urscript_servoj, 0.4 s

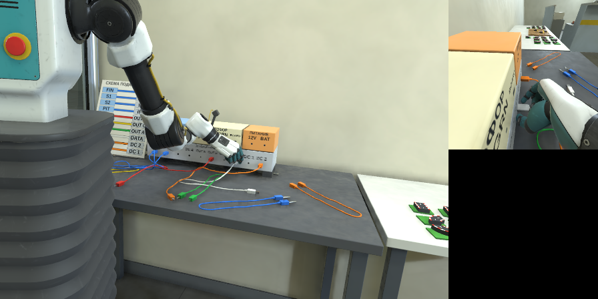R joints 25 17 57 -35 -76 136, 512 -529 63, 48 -32 -82, -55 -83 0, 14, tips 12 28 123, 15 69 125, 7 45 65, -10 41 59, -22 40 53. Torso joints 417. Base. Camera -725 -369 395, 97 -9 -23, -8 -100 6
servoj([0.4412, 0.2885, 0.9970, -0.6073, -1.3246, 2.3797])
rq_move(217)
set_thumb([0.012, 0.028, 0.123])
set_index([0.015, 0.069, 0.125])
set_middle([0.007, 0.045, 0.065])
set_ring([-0.010, 0.041, 0.059])
set_little([-0.022, 0.040, 0.053])
set_torso([0.417])
set_base([0.000, 0.000, 0.0000])

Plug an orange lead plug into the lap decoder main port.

servoj([0.4370, 0.2892, 1.0063, -0.6052, -1.3286, 2.3768])
rq_move(209)
set_thumb([0.016, 0.024, 0.125])
set_middle([0.006, 0.043, 0.074])
set_ring([-0.010, 0.040, 0.065])
set_little([-0.021, 0.039, 0.058])
set_base([0.000, 0.000, -0.0006])
